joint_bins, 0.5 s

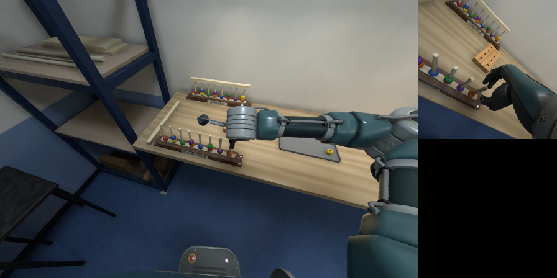R joints 93 42 -94 128 53 -94 99, 479 -75 1004, 0 -2 -100, 97 -24 1, 25, tips 15 27 124, 24 70 126, 6 65 125, -10 42 58, -22 40 53. Torso joints 705. Base. Camera 131 1 1423, 65 4 -76, 5 -100 0

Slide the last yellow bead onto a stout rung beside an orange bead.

145 137 138 129 149 125 116 71 128 128 128 128 127 128 128 128 128 128 127 132 128 128 130 128 128 128 128
